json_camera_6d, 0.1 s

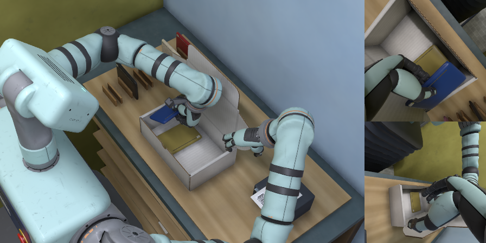R 147 69 1313, 4 37 93, -96 -24 14, 51, tips 13 8 105, 18 72 106, 3 71 105. L -14 -26 1529, -54 -19 82, -38 -82 -44, 7, tips 13 -28 104, 18 -48 106, 3 -48 106. Base. Camera 1334, 1 -61 -79
{"right": {"position": [0.147, 0.069, 1.313], "rotation": [-0.271, 0.898, -0.347, -0.962, -0.236, 0.139], "gripper": 0.051, "thumb": [0.013, 0.008, 0.105], "index": [0.018, 0.072, 0.106], "middle": [0.003, 0.071, 0.105]}, "left": {"position": [-0.014, -0.026, 1.529], "rotation": [-0.754, 0.546, -0.365, -0.379, -0.816, -0.437], "gripper": 0.007, "thumb": [0.013, -0.028, 0.104], "index": [0.018, -0.048, 0.106], "middle": [0.003, -0.048, 0.106]}, "base": [0.000, 0.000, 0.000]}

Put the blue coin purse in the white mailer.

{"right": {"position": [0.147, 0.069, 1.313], "rotation": [-0.271, 0.898, -0.348, -0.962, -0.236, 0.139], "gripper": 0.052, "thumb": [0.013, 0.007, 0.105], "index": [0.018, 0.072, 0.106], "middle": [0.003, 0.072, 0.105]}, "left": {"position": [-0.004, -0.014, 1.526], "rotation": [-0.804, 0.471, -0.362, -0.295, -0.846, -0.444], "gripper": 0.000, "thumb": [0.014, -0.042, 0.100], "index": [0.017, -0.038, 0.102], "middle": [0.004, -0.043, 0.103]}, "base": [0.000, 0.000, 0.000]}
